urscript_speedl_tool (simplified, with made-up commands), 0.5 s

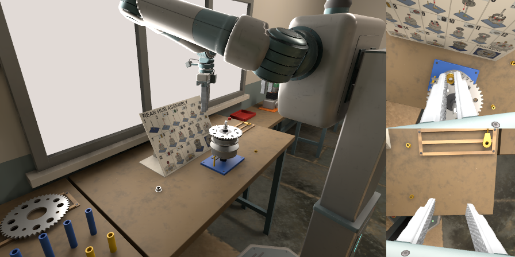R 412 282 1188, -1 100 0, 78 1 63, 56. L 55 313 957, -1 100 0, 31 0 95, 13. Base. Camera 579, 0 40 92, 100 -1 0

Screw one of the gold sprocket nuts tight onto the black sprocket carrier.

right: speedl(in_tool([0.000, 0.000, 0.000, 0.00, 0.00, 0.00]), a=5)
right: rq_move(143)
left: speedl(in_tool([-0.087, -0.036, 0.064, -0.01, -0.01, -0.63]), a=5)
left: rq_move(255)
set_base([0.000, 0.000, 0.000])
